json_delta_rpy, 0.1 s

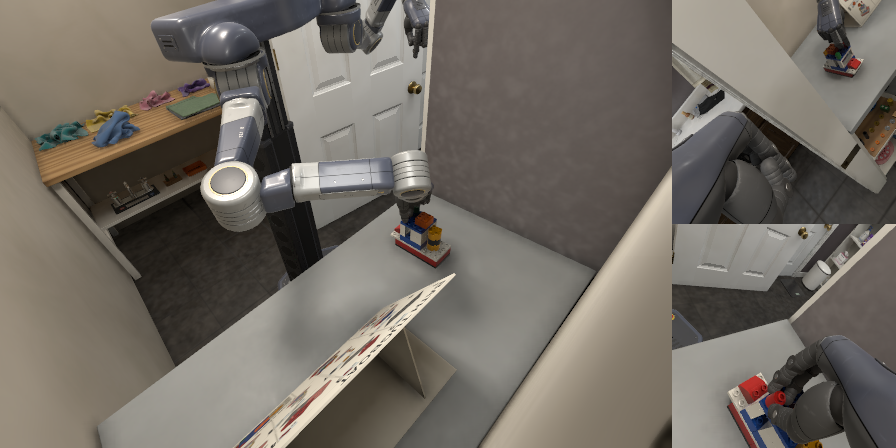R 436 -143 120, -3 3 -100, -25 97 3, 5, tips 15 35 124, 25 57 126, 6 55 124, -10 43 56, -22 42 51. L 282 301 349, 1 0 -100, -77 64 0, 0, tips 21 -44 80, 17 -48 125, 6 -43 75, -10 -41 66, -23 -38 59. Base. Camera 649 -700 651, -45 58 -67, 85 51 -13

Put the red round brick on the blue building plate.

{"right": {"position": {"x": -0.3, "y": 0.3, "z": 0.3}, "rotation": {"roll": 0.8, "pitch": -0.3, "yaw": 0.0}, "grip": 0.00}}
